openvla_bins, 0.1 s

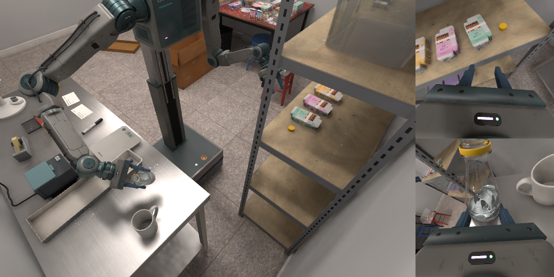R -251 160 880, 87 27 41, -22 96 -17, 56. L 361 -256 1141, 44 89 12, -89 45 -9, 46. Camera 1740, -3 -65 -76

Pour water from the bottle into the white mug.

128 131 129 142 126 129 121 128 128 128 128 128 128 107
